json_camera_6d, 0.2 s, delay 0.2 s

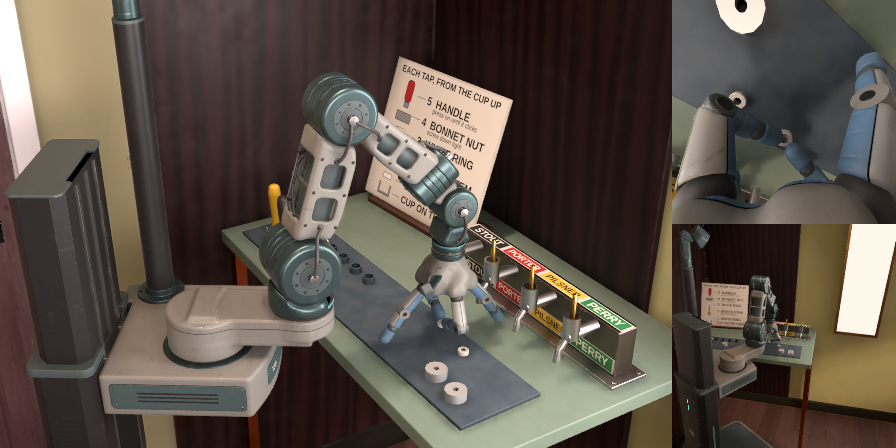R 197 194 1758, -1 89 46, -33 -43 84, 11, tips 0 -15 127, 114 0 146, 0 15 127, -113 0 147. Base. Camera 1011, -2 -89 -46
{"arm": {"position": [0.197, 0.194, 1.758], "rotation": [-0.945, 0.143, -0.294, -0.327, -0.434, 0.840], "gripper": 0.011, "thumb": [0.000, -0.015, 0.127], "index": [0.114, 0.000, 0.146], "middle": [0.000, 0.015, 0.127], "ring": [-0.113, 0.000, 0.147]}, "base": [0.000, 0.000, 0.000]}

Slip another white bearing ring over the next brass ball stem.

{"arm": {"position": [0.196, 0.126, 1.723], "rotation": [-0.945, 0.171, -0.279, -0.326, -0.431, 0.841], "gripper": 0.000, "thumb": [0.000, -0.012, 0.124], "index": [0.103, 0.000, 0.153], "middle": [0.000, 0.010, 0.123], "ring": [-0.102, 0.000, 0.154]}, "base": [0.000, 0.000, 0.000]}
